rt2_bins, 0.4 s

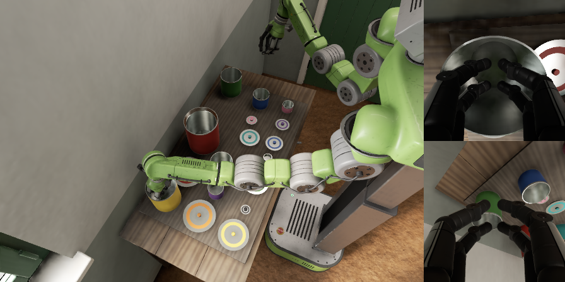R 518 -419 241, 25 28 -93, -75 67 0, 9, tips 18 -12 146, 18 12 147, -18 12 146, -18 -12 146. L 673 381 121, 19 -2 -98, -10 -100 0, 8, tips 18 12 147, 18 -12 147, -18 -12 147, -18 12 147. Base. Camera 230 668 1167, 28 -46 -84, -90 -43 -6

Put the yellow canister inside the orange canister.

0 128 128 128 128 128 128 238 128 128 128 128 128 128 128 128 128 128 128 128 128 128 115 128 129 127 240 128 128 128 128 128 128 128 128 128 128 128 128 128 128 128
